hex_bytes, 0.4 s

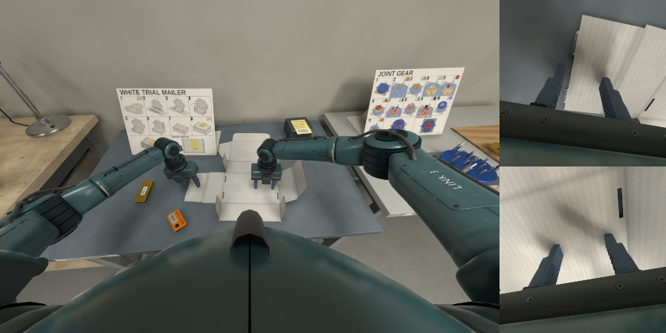R 62 587 388, 0 100 0, 100 0 -3, 60. L -246 581 392, 11 99 -1, 99 -11 -2, 50. Base. Head 0 50. Camera 601, 0 76 65, 100 0 0

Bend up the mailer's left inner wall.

80080080080080080073B80088E86E8008008008AE800800800800800
